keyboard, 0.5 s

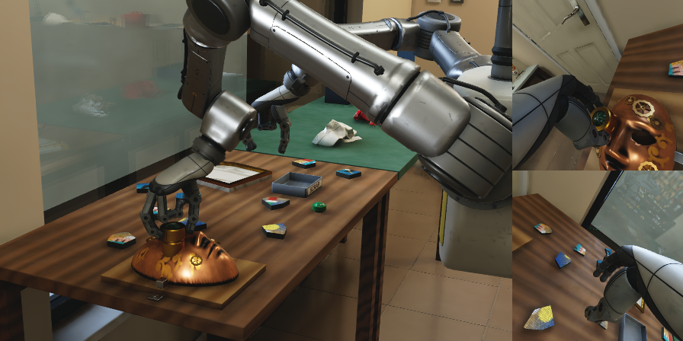R 29 400 1558, 0 100 0, -90 0 44, 58, tips 13 14 134, 26 88 135, 6 87 136, -11 43 72. L -146 477 1234, 0 100 0, 93 -1 38, 43, tips 14 -21 134, 26 -81 135, 7 -79 135, -11 -44 71. Base. Camera 1389, 0 28 96, 100 -2 0

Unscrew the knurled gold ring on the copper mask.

L> d1 q60 x18 thumb 3 -26 -11 index -1 15 -4 middle -1 12 -4 ring 0 0 -4
